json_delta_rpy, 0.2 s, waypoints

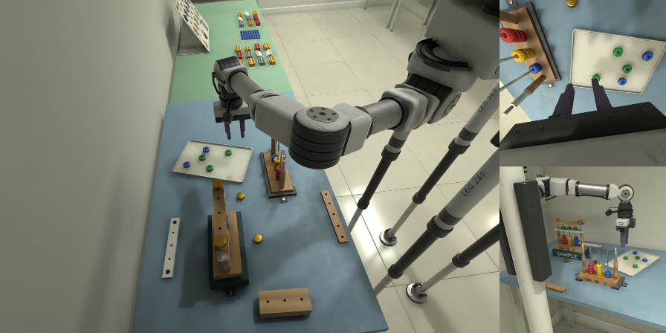R 694 -175 940, -1 -1 -100, 100 1 -1, 33. Base. Camera 706 490 1521, -5 -66 -75, -99 12 -4

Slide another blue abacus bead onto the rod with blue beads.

{"arm": {"position": {"x": 102.1, "y": -72.6, "z": -60.0}, "rotation": {"roll": 0.1, "pitch": -0.5, "yaw": -0.4}}, "base": {"forward": -0.3, "left": 0.2, "turn_left": 0.0}}
